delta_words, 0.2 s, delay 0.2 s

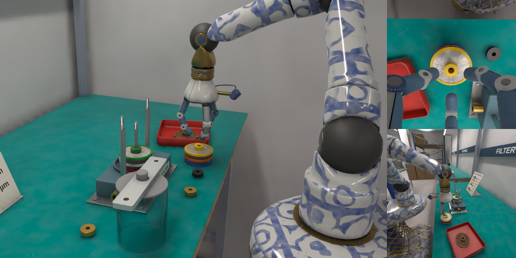R 34 385 966, 0 100 0, -69 0 -72, 40, tips 0 -28 147, 24 14 146, -24 14 146. Base. Camera 475, 2 36 93, 100 -5 0

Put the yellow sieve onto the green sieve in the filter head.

R left 1 down 35 close 9t500507500i494496500m506497500 B500500500
